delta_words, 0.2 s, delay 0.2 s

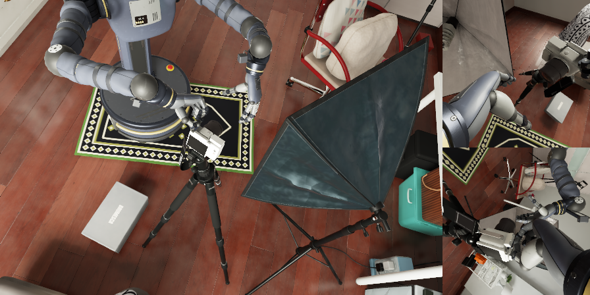R 53 854 502, 60 55 -58, 55 23 80, 0, tips 16 41 105, 20 50 107, 6 44 71, -10 40 63, -21 40 57. L 170 911 626, -55 83 -12, -55 -25 79, 96, tips 15 12 123, 21 -106 124, 4 -106 125, -13 -107 122, -28 -104 102. Camera 1817, 12 89 45, 99 -14 0

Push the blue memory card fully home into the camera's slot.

R left 2 down 10 near 3 tipaway 0t504514492i502487491m500500495r500500495l501501497 L near 1 tipaway 0
